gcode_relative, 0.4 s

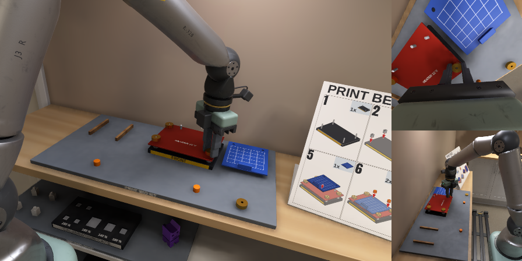R 422 -279 912, 0 0 -100, -66 -75 0, 22. Camera -142 -354 1261, 87 18 -46, 25 -96 9

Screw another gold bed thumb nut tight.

G91 G1 X0.0 Y0.2 Z-0.1 A0.0 B0.0 C13.1 S11.7
